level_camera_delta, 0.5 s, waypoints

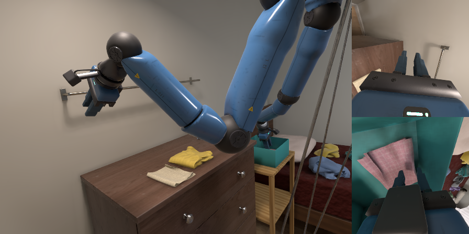R 590 502 1303, 29 94 18, 65 -34 68, 34. L -251 50 559, -66 58 49, -31 -79 52, 22. Base. Camera 558, -2 18 98, 100 10 0

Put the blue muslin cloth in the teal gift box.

R477426483494500512503 B500500500
